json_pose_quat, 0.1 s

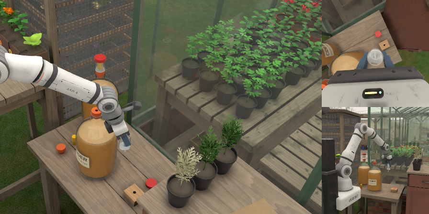R 633 -171 303, 33 -8 -94, -23 -97 0, 41. Camera 85 -1003 1369, 48 57 -67, 82 -56 11
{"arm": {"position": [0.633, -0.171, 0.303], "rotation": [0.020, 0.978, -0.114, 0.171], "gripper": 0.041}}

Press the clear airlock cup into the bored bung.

{"arm": {"position": [0.628, -0.149, 0.357], "rotation": [0.013, 0.981, -0.085, 0.172], "gripper": 0.024}}
